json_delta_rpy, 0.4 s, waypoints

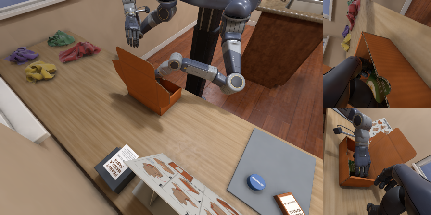R 376 -221 199, 29 11 -95, 56 79 26, 42, tips 15 19 124, 21 75 125, 4 75 125, -13 75 121, -27 78 109. L 489 -37 30, 50 -3 -87, 5 100 0, 84, tips 15 3 125, 21 -96 126, 4 -96 126, -13 -96 121, -27 -95 107. Base. Camera 922 412 638, -47 -39 -79, -61 79 -2

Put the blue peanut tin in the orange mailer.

{"right": {"position": {"x": -0.1, "y": -0.1, "z": 0.1}, "rotation": {"roll": -0.1, "pitch": 0.0, "yaw": 0.0}, "grip": 0.43, "thumb": {"thumb_x": 0.2, "thumb_y": 0.3, "thumb_z": 0.0}, "middle": {"middle_x": 0.0, "middle_y": -0.3, "middle_z": 0.0}, "ring": {"ring_x": 0.0, "ring_y": 0.2, "ring_z": -0.2}, "little": {"little_x": -0.1, "little_y": 0.1, "little_z": 0.0}}, "left": {"position": {"x": -0.7, "y": -0.2, "z": 104.0}, "rotation": {"roll": 0.0, "pitch": -0.1, "yaw": 0.0}, "grip": 0.88, "index": {"index_x": -0.1, "index_y": -0.3, "index_z": -0.1}, "middle": {"middle_x": 0.0, "middle_y": -0.2, "middle_z": 0.0}, "ring": {"ring_x": 0.1, "ring_y": 0.2, "ring_z": 0.0}, "little": {"little_x": -0.9, "little_y": -2.2, "little_z": -1.1}}, "base": {"forward": 0.0, "left": 0.1, "turn_left": 0.0}}
